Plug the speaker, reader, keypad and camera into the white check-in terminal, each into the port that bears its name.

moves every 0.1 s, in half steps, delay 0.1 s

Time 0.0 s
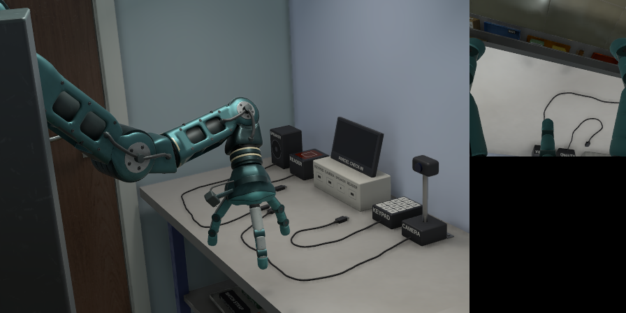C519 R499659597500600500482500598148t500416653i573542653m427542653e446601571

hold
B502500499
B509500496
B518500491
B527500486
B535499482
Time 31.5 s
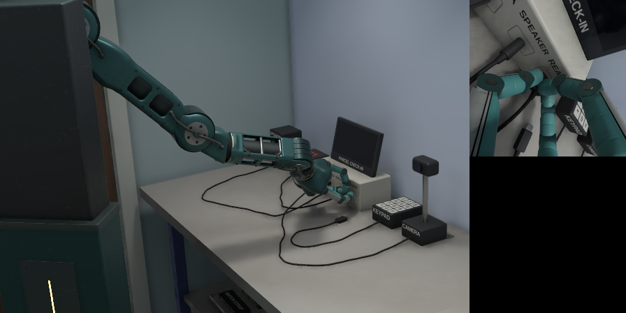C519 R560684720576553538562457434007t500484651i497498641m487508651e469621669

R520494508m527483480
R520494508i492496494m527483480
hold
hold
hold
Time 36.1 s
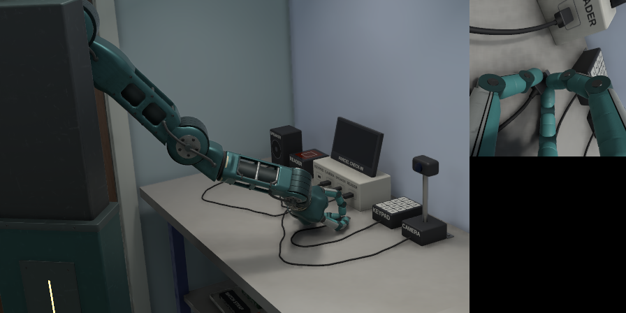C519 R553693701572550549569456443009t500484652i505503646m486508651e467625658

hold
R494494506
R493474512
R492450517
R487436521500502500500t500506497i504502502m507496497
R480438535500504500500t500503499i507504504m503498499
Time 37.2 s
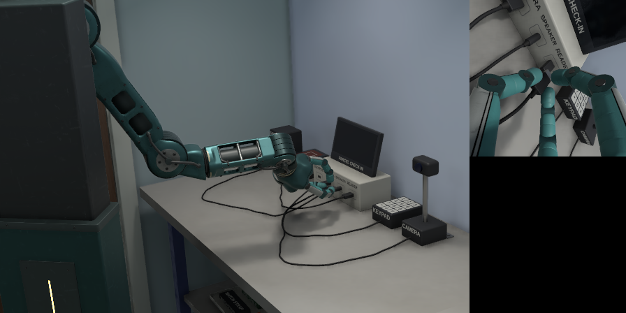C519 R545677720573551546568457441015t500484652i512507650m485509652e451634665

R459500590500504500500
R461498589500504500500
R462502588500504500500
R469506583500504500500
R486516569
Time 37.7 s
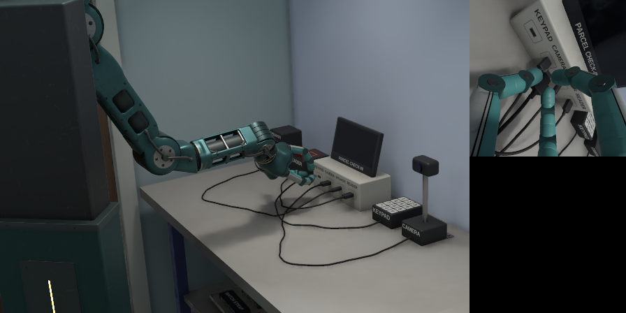C519 R535678742574552542565456438015t500484652i512507650m485509652e447634674

R504526553500502500500
R517532532i499500499m506497497
R519528518t500505498i498499499m507496497
R512516507t500506497i497498498m508495495
Rt500503499i501500501m505497498
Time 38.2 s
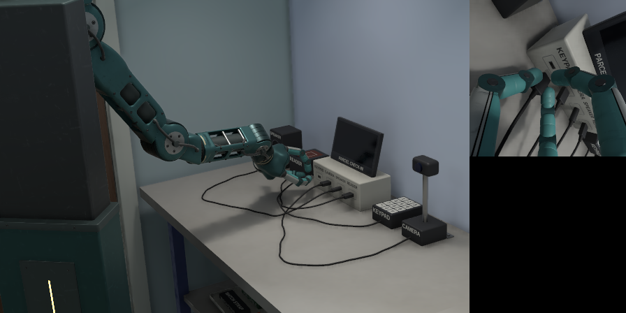C519 R537684753575552541564456437014t500484652i511506649m485509652e453628681

hold
Ri502501501
R502500499t500505498i499500499m506496497
R508500504498502501500t500509496i494497497m511494494
R514500507498504501500t500511495i492496496m513493493
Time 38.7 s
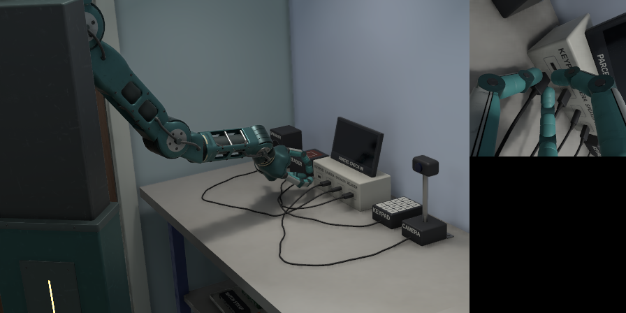C519 R537684753575552541564456437015t500484652i511506649m485509652e454628681

R516500509t500511495i493496496m514492493
R513500506
R512498507i498499499
R511498505
R508498504
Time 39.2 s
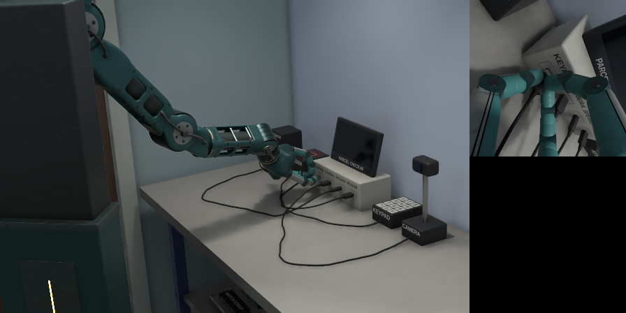C519 R540684755575552540564456436008t500485652i503502645m485508652e458624684

R507500503
R508498504t500513493i497498498m517490490
Rt500516492i494497496m520489487
R508498504t500518491i492496495m523487485
R508498504t500520489i492495494m525486483
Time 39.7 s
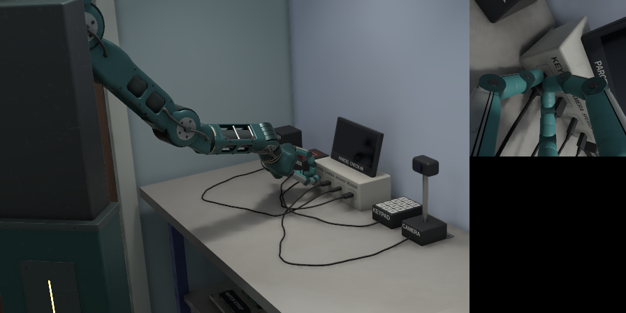C519 R541684755575553540564456437005t500485651i500500643m486508651e459623685

R509498503t500522487i493496494m528484480
R511498505t500523486i493496494m529483479
R512498507
R512496507
R513494506
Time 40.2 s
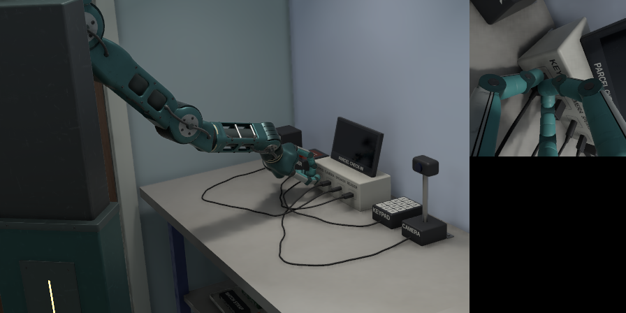C519 R542684756575553539564456437007t500485651i497498641m486508651e461621686

R516494506i494497496
R517494508
R520492508
hold
hold
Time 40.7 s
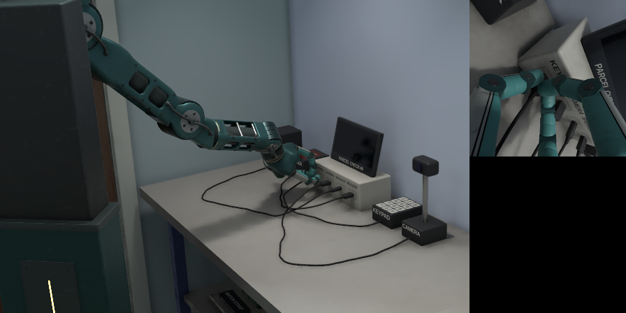C519 R542684756575554539564457437007t500485651i496498640m486508651e462619687

R514494507t500518491i496498497m522487486
R509494503t500506497i499499499m508495496
R506494501t500499500i501500500m500500501
R502492499502502496500t500499500i501501500m499500500
R496490498t500499500i503501501m499501500
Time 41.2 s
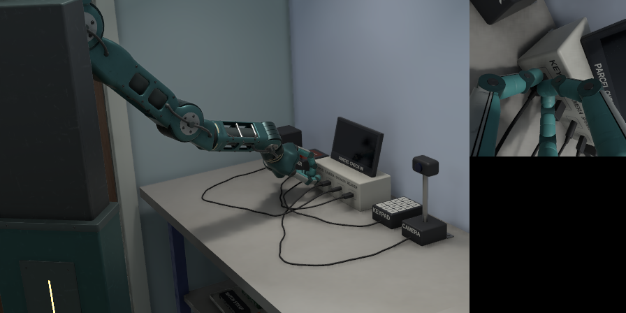C519 R543684756575553539564456437010t500483652i496498640m485509652e460622686

R487488494t500499499i503502501m498501499
R479476490t500495500i509505504m495503500
R471466486t500488500i520511508m490506500
R464456483t500489501i522513509m491505501
R458452480i518511508
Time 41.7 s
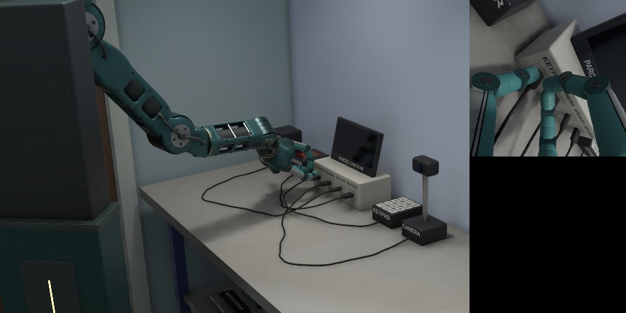C519 R538678753576552539563456436025t500474652i510506646m478513651e452629680

R454446478i512507505
R453444476t500499500
R451444477t500499500
R454446478i502501500
R462456482
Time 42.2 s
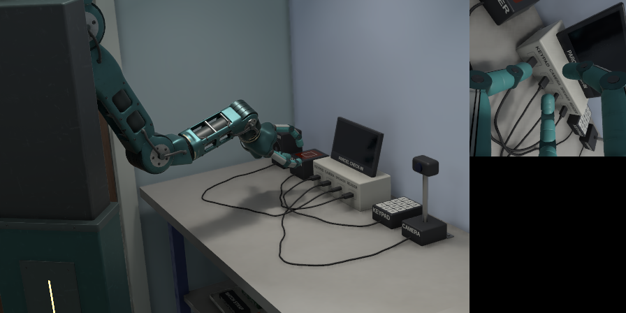C519 R526664747576552539563456436043t500470652i525515652m474515652e440636673

R475470488
R487486494
hold
hold
hold
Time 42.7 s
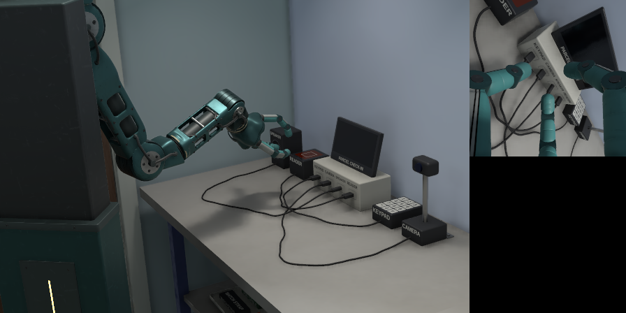C519 R521659745576552539563456436044t500469652i526515652m474515652e438637672

hold
hold
hold
hold
hold
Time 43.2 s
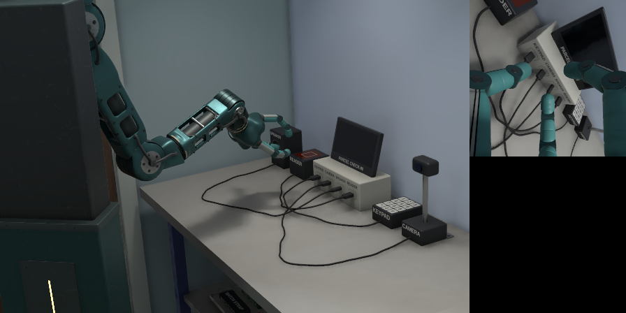C519 R521659745576552539563456436044t500469652i526515652m474515652e438637672

hold
hold
hold
hold
hold
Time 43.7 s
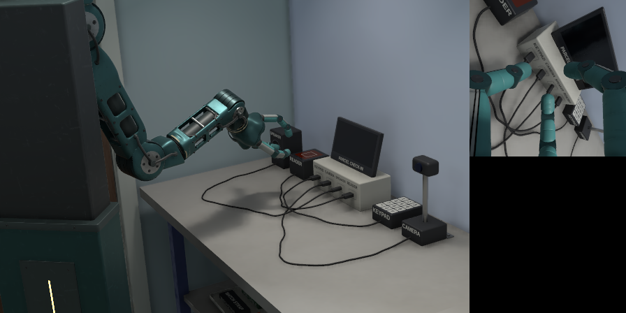C519 R521659745576552539563456436044t500469652i526515652m474515652e438637672

done
